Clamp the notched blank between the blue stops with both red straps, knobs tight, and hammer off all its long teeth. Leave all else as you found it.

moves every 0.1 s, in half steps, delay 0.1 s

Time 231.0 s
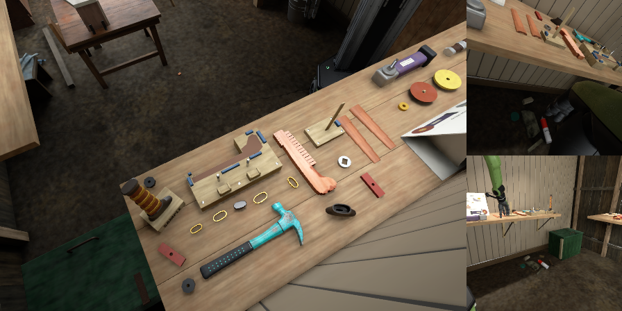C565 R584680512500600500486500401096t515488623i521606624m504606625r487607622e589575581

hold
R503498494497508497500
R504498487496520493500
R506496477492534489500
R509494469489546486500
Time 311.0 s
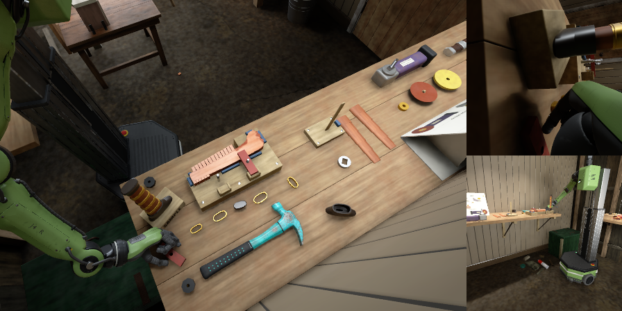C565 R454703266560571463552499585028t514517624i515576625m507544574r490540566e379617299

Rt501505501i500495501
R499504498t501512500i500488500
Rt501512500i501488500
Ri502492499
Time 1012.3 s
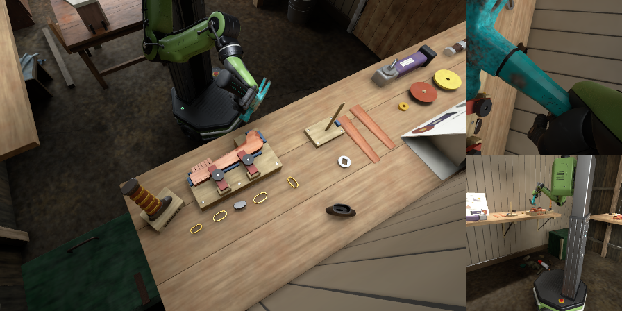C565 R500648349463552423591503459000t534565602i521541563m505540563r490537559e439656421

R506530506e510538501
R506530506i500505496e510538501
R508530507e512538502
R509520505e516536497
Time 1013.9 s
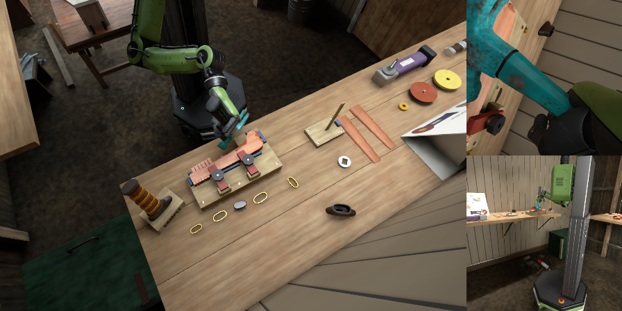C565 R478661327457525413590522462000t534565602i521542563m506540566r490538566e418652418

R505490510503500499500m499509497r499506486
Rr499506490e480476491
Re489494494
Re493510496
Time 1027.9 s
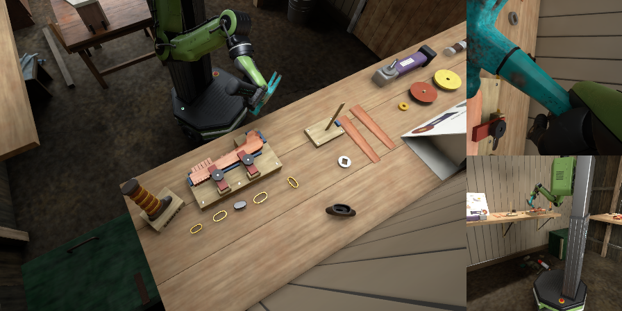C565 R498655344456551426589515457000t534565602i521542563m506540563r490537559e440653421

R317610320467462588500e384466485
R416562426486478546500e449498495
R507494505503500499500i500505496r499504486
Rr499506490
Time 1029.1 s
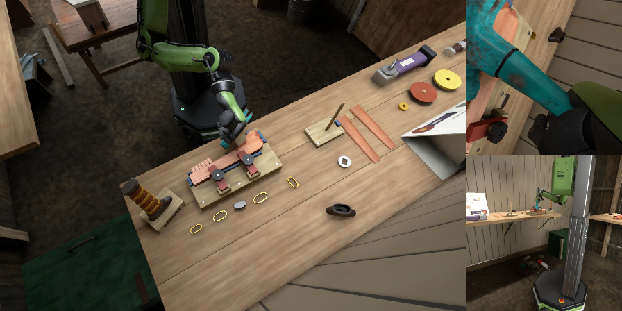C565 R495660338456547423590519461000t534565602i520541563m505539563r490537559e435653421

R555452585519508470500
R431516413484492533500i500505496e444474478
R338576302463478576500m500510500e377460464
R314612304465466589500e380468475
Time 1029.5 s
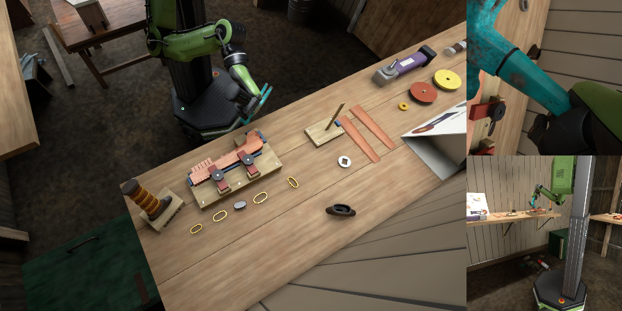C565 R497655342456548424590517459000t534565602i520541563m505539563r490537558e442653423

R365586377477468566500r500506491e416476492
R492506504499496508500e492506499
R493484485494496500500
R490486486
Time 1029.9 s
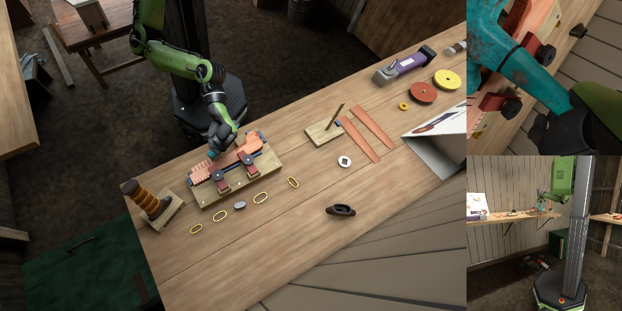C565 R484663327454529416587535465000t534565602i520542563m505540564r490537560e430650420

hold
R491496495499496504500
Ri501505497
R516490516505500493500
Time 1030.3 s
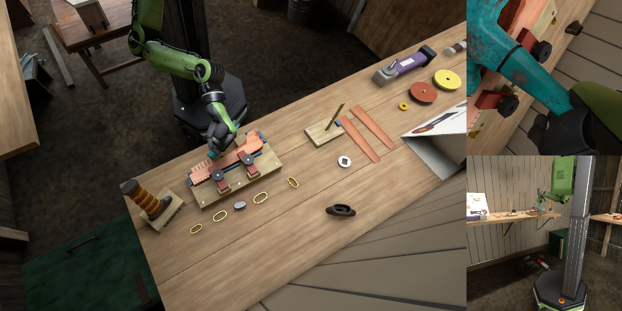C565 R484662326455530416588532464000t534565602i520542563m505540564r490537560e430649420

R574472579518510466500
R627448641533518442500
R644428683541520432500
R590440631529514453500
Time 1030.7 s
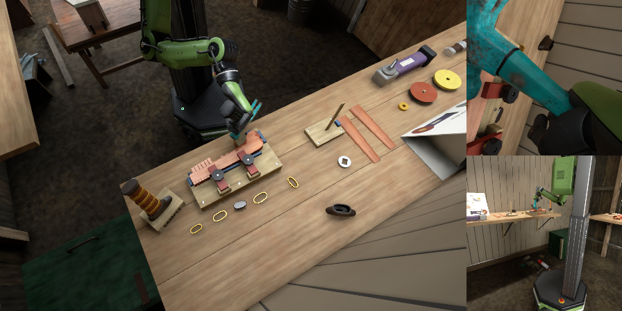C565 R504655350461558428590509458000t534565602i521542563m505540564r490537559e444656424

R469496468494498513500r499506491
R364556326467482565500i499505496
R319600295463468587500
R340604345472462579500e403464492
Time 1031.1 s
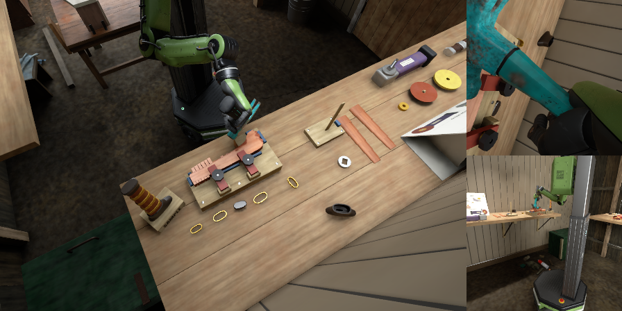C565 R484661328454533418588531463000t534565602i521542563m505540564r490537558e430649420

R458530468491486525500e469500498
R503492499500498500500m500509497r499506487 B500500500
Rr499506490
R489488488498496499500
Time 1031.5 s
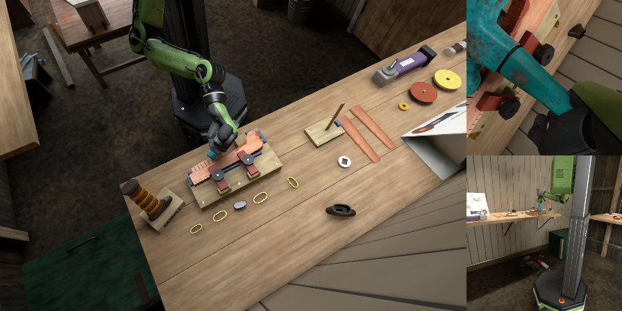C565 R484662325456530416588533466000t534565602i520542563m506540564r490537560e430648420

hold
hold
R556480558513506475500r500506489
R616462628532516445500
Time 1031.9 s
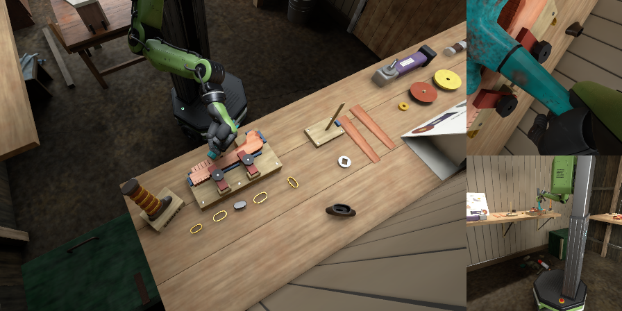C565 R487661329455535418589529464000t534565602i520542564m506540564r490537558e432649421

R646438676541520432500i501505496e604546534
R617432662537518443500e600540529
R510482520506504496500e516512497
R390534355471486553500r499506492e421464466
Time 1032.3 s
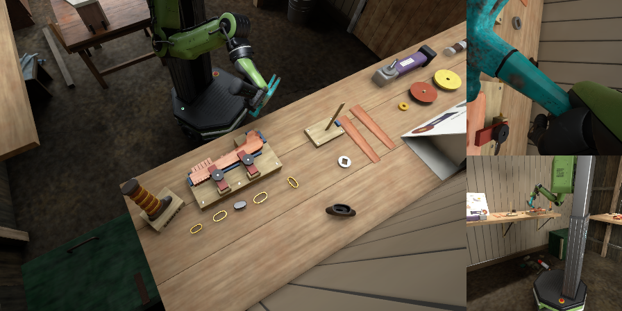C565 R507652354463560429591507458000t534565602i521542563m506539563r491537558e445654425

R319590292460472583500m499510499e376450467
R314608322468462586500e391458485
R414556430487478544500e450486497
R506492506501498498500r499506487
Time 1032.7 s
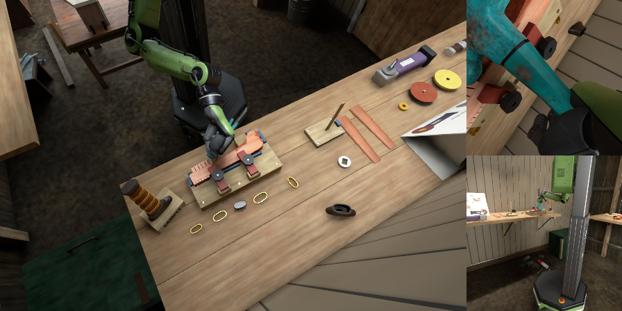C565 R484664327455531416587535466000t534565602i521542563m505540564r490537560e431648421

R492482480496496499500i499505496r499506491
R489492488r499506490e492494497
Re491502497
Re489512496
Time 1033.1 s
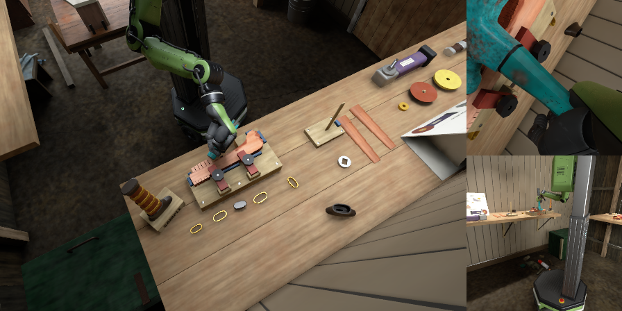C565 R484662326456531416588533466000t534565602i520542563m505540564r490537560e430645421

R490496492499496504500
R492498493
R493498495
R540484542512504485500r500506489
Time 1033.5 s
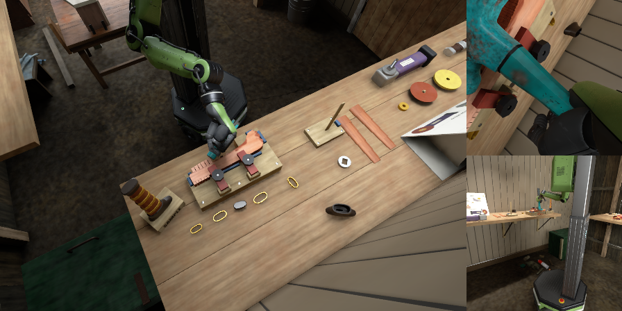C565 R484662326456531416588532466000t534565602i520542563m505540564r490537560e430645421

R602462602525514458500e564534518
R643436654536520440500i500505495e599550526
R642426677543522439500e619552529
R548460568517508481500e546514508
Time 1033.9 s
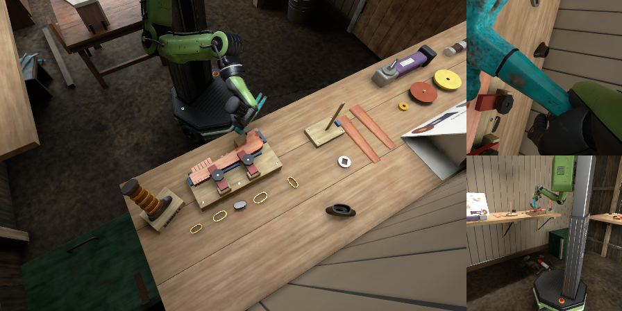C565 R507652352463561430591508459000t534565602i520542563m505540563r490537558e446651425

R419532404482488540500e440478477
R330590307463474576500e380460466
R315608314466464579500e388462480
R382578395479472554500r499506492e434482494
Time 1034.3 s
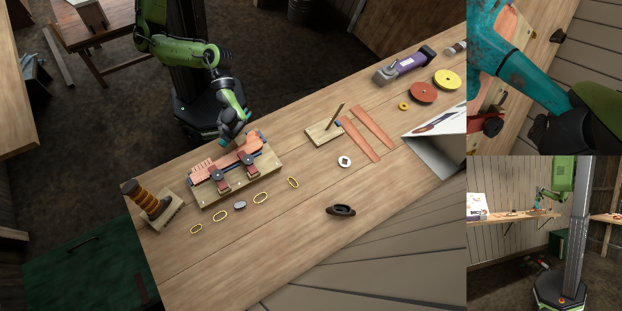C565 R482663324456530415588535467000t534565602i520542563m505540564r490537562e430644421

R504502514503498503500r499505488e499508502
R494484481494496498500r499506490 B500500499
hold
hold
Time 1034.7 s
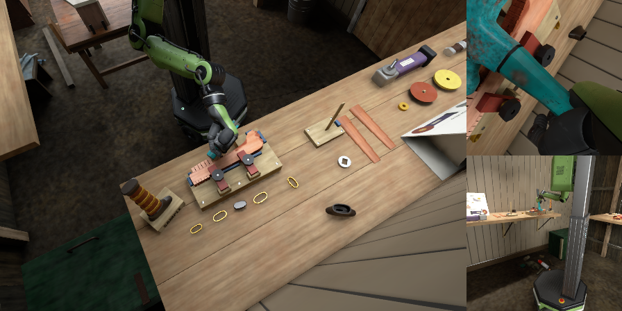C565 R485663325456532416588533467000t534565602i520542563m505540564r490537560e431644421

Ri501505496
hold
R515492518506500496500r500506489
R576474578521508471500
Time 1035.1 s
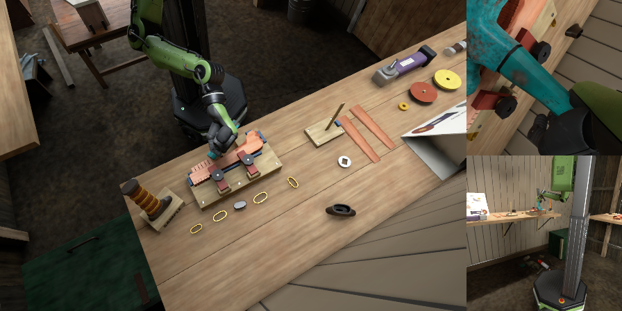C565 R485662326456533416588533466000t534565602i521542563m505540564r490537559e431645421

R633450640533516448500i500505496e586542526
R655424681541520438500e614550532
R600444631531514460500e588538522
R477496469495496513500r499506491e488492487
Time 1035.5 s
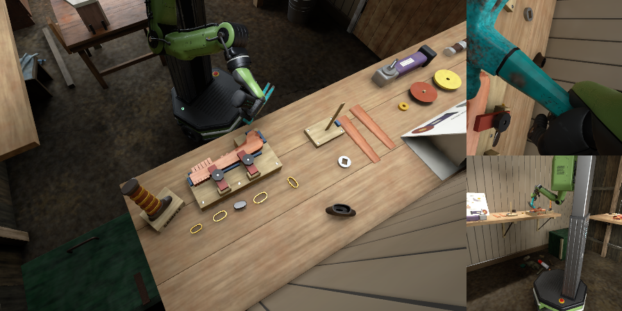C565 R509653353464561430592510461000t534565602i521542563m505539563r490537559e444650425

R359562329468482561500e402462465
R303600301463472576500e373454468
R313602345471468570500e397464485
R439536462491486526500i499505496r499506492e463494497
